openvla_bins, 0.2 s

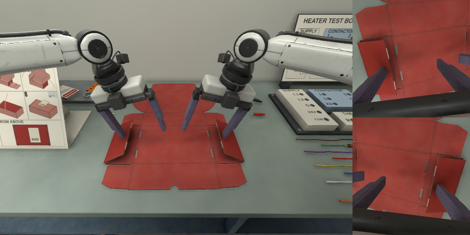R 91 37 509, -26 72 64, 97 18 18, 124. L -105 39 507, 25 71 65, 97 -20 -16, 124. Base. Head 0 42. Camera 433, 0 -74 -67

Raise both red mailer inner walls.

127 117 118 128 131 125 247 130 117 118 128 125 131 247 128 128 128 128 128
